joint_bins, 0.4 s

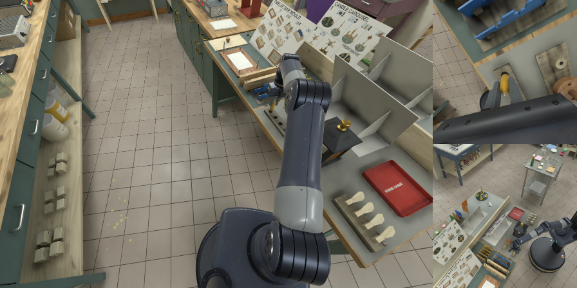R joints -2 74 28 1 78 -24, 727 21 938, 0 1 -100, 42 -91 -1, 19. Torso joints 578. Base. Camera 10 168 1590, 53 11 -84, 21 -98 0

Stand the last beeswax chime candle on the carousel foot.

129 92 170 128 121 139 35 128 128 128 128
